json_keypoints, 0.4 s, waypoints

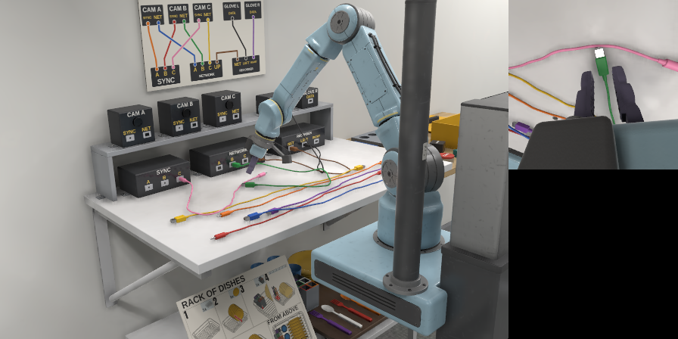R 577 66 920, 33 26 -91, 63 -78 0, 22. Base. Camera -605 1013 1401, 74 -60 -30, -64 -77 -4
{"arm": {"points": [538.3, 34.7, 1029.4, 564.4, 82.5, 920.5, 590.5, 50.1, 920.5]}, "base": [0.0, 0.0, 0.000]}

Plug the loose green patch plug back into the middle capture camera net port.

{"arm": {"points": [538.5, 32.3, 984.6, 562.6, 80.8, 875.5, 589.5, 49.1, 875.3]}, "base": [0.0, -0.1, 0.000]}
